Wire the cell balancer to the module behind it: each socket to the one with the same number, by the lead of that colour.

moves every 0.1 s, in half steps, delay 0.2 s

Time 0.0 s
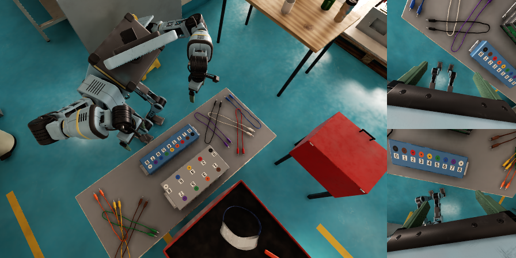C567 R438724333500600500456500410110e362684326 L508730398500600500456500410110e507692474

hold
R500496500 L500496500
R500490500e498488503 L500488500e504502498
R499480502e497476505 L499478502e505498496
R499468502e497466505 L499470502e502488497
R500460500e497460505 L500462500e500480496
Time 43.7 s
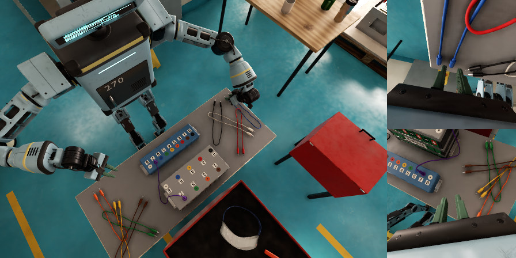C567 R412742295545589489476500403019e311684306 L559781423460580545425500434024e539697449

hold
hold
L498498499500494497503
L498496499498488496500
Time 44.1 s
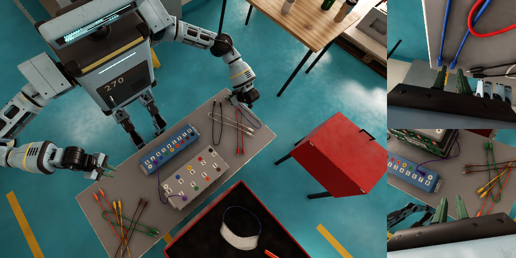C567 R412742295545588489476500403019e311684306 L559781423459580545426500433024e538699450

L500498500495484496500
L498502499495484496500
L498508499498490499500
L500516500500496500500
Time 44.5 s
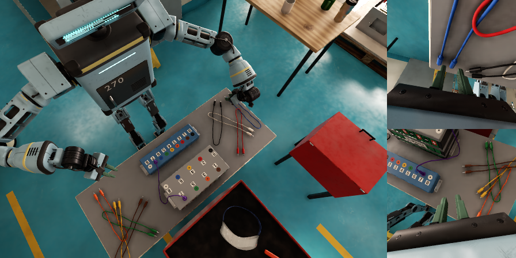C567 R412742295545589489476500403019e311684306 L559781423458581540431500428027e539698453

L500522500
L500520500500500500473
L500512500
L500504500
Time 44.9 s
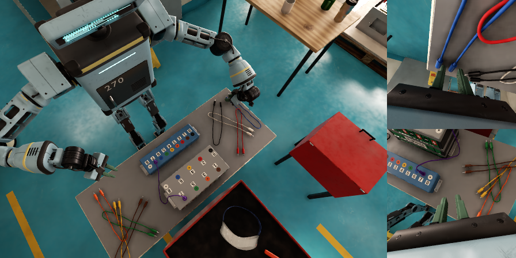C567 R412742295545589489476500403019e311684306 L559784423457582538435500424027e538700452

hold
R503500503 L500500503
R515498510 L500482503
R530494520500498497504 L500458500
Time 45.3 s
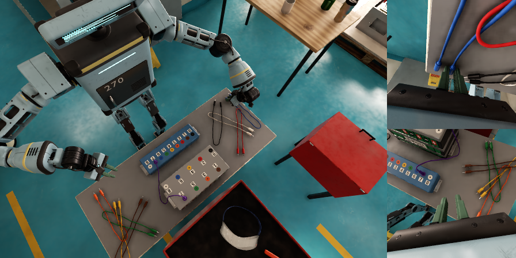C567 R412742295545589489476500403019e311684306 L559785422457582538434500424011e538701451

R544492528498498496500 L501432498
R552492535498498496503e545524477 L500414500500500500500
R561492540499498494500 L500398497498500499500
R567490542499498494503 L498390493497500497500
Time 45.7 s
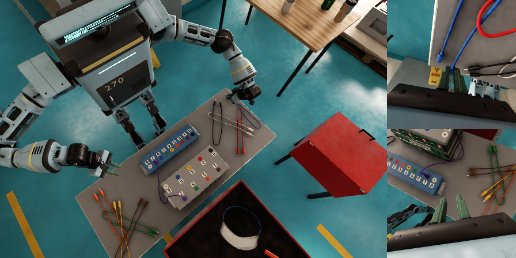C567 R418741299547588489477500403023e316687303 L559777423457582538434500425011e539696456

R567492545498500496500 L490392484494504492500
R570488544497498495504 L484390472487506487500
R570488544498498493500 L481396461481508479500
R571490546499498494500 L478400451475512474500
